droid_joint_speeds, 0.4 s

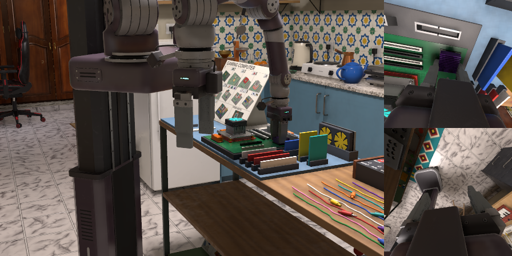R joints 39 0 53 101 0 27 -39, 291 -377 296, 0 0 -100, 0 -100 0, 94. L joints 62 62 36 67 1 14 -17, 249 536 55, 0 0 -100, 71 -70 0, 43. Torso joints 914. Base. Camera 608 -1157 512, -37 90 -24, 92 38 -1

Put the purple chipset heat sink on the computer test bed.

[0.00, 0.00, 0.00, 0.00, 0.00, 0.00, 0.00, 0.00, 0.00, 0.03, -0.01, -0.02, -0.01, 0.01, 0.01, 0.60, 0.000, 0.000, 0.000, 0.000]
